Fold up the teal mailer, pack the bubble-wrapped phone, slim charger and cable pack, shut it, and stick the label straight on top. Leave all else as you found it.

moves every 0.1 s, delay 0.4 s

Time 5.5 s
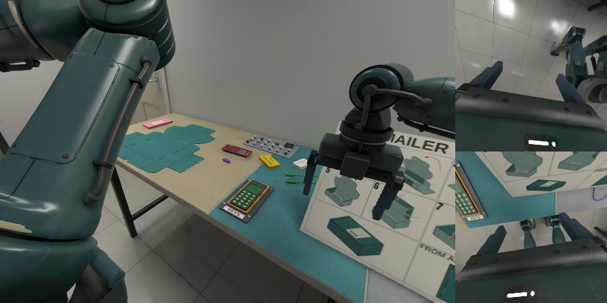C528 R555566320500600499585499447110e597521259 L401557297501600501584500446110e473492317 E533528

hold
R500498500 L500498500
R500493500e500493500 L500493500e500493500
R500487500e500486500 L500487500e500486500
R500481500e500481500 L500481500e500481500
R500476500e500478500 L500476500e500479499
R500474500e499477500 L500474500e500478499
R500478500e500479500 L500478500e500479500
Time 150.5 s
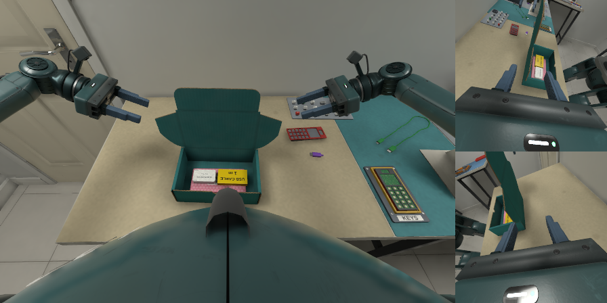C552 R550588357410543500504507600059e616556284 L447580345590543495496495400057e380555275 E500552

L522512498500500500491
L534518498
R497502500 L541521498500500500485
R484508500 L542521498
R469514500 L537518498500499500477
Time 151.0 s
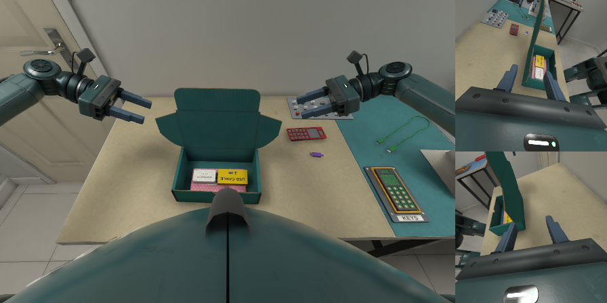C552 R550588357410543501504507600059e616556284 L450582345590543495496495400049e380556275 E500552

R462517500 L524512500
R463516498e490508507 L512505502500500500476
R477509488e501502498 L504502503
R491501479
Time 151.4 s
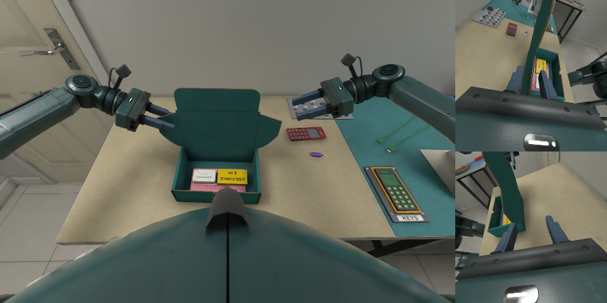C552 R545590357410543500504507600059e615557284 L468591344590543494496495400029e385561279 E500552

R496499475 L500501500
R492499477
R484499479
R478499482
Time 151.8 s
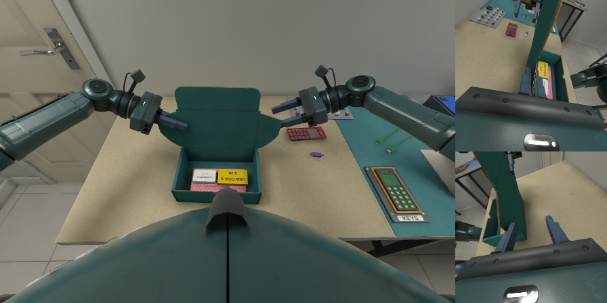C552 R533595353410543500504507600059e612561286 L473593344590543495496495400003e388564281 E500552

R475499487
R474500493500500500497 L501501501
R474500499e492500511
R476500503500500500487
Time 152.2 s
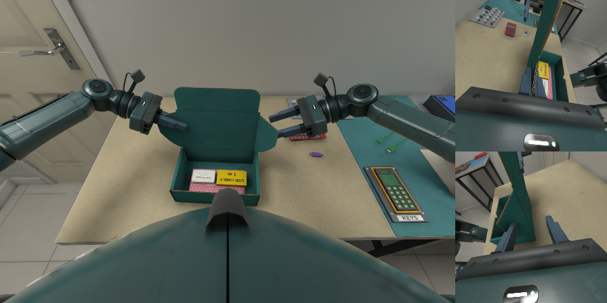C552 R528595344410543501504506600059e617560280 L472593344590543494495495400002e388564282 E500552

R480500506
R484500507500500500479
R489500503
R492500500
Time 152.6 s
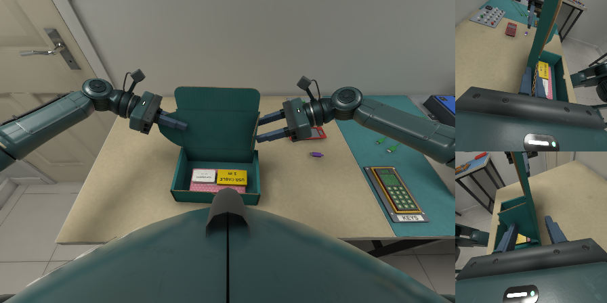C552 R518594341410544500503506600051e615561282 L472593345590543494496495400002e388564282 E500552

hold
hold
hold
R500500501500501500486
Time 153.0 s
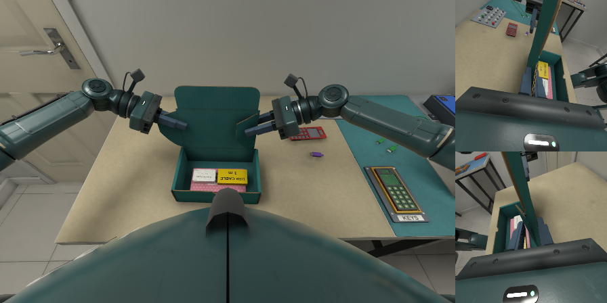C552 R512594342410544500503507600026e611562287 L472593345590543495496495400002e388564281 E500552

hold
hold
hold
hold
hold
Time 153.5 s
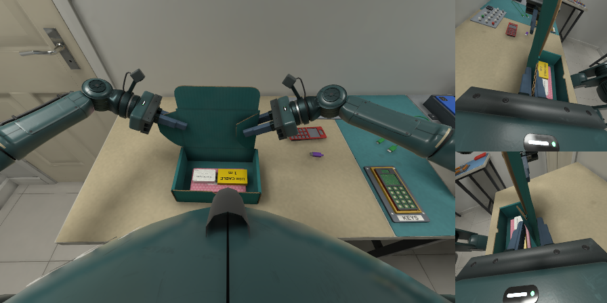C552 R511594342410544500503506600021e611562287 L472593345590543495497495400002e388564281 E500552

R500500501500500500494
R500501501500500500494
R500501501500500500495
hold
R500500502
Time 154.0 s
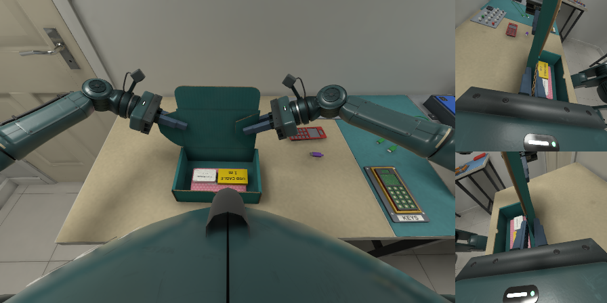C552 R511594343410544501504507600012e611562287 L473593345590543495497495400002e388564281 E500552

hold
hold
L499500500500500500517
L495498500500500500532e497495499
